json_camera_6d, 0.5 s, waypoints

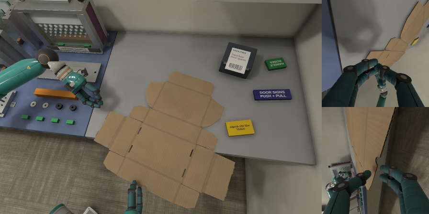R -90 286 675, -3 -59 81, 10 80 59, 18, tips 0 -18 145, 12 19 146, -12 16 147. L -247 -16 760, 66 66 36, 71 -39 -59, 0, tips 0 6 144, 12 -2 145, -12 -3 146. Base. Camera 1505, -8 -42 -90
{"right": {"position": [-0.090, 0.286, 0.675], "rotation": [0.994, -0.100, -0.039, 0.104, 0.801, 0.590], "gripper": 0.018, "thumb": [0.000, -0.018, 0.145], "index": [0.012, 0.019, 0.146], "middle": [-0.012, 0.016, 0.147]}, "left": {"position": [-0.247, -0.016, 0.760], "rotation": [0.253, -0.639, 0.726, 0.710, -0.387, -0.588], "gripper": 0.000, "thumb": [0.000, 0.006, 0.144], "index": [0.012, -0.002, 0.145], "middle": [-0.012, -0.003, 0.146]}, "base": [0.000, 0.000, 0.000]}

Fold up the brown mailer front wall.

{"right": {"position": [-0.093, 0.264, 0.687], "rotation": [0.994, -0.100, -0.039, 0.104, 0.801, 0.590], "gripper": 0.000, "thumb": [0.000, -0.008, 0.145], "index": [0.012, 0.011, 0.146], "middle": [-0.012, 0.005, 0.146]}, "left": {"position": [-0.247, -0.017, 0.760], "rotation": [0.254, -0.639, 0.726, 0.709, -0.387, -0.589], "gripper": 0.000, "thumb": [0.000, 0.005, 0.144], "index": [0.012, -0.003, 0.145], "middle": [-0.012, -0.004, 0.146]}, "base": [0.000, 0.000, 0.000]}
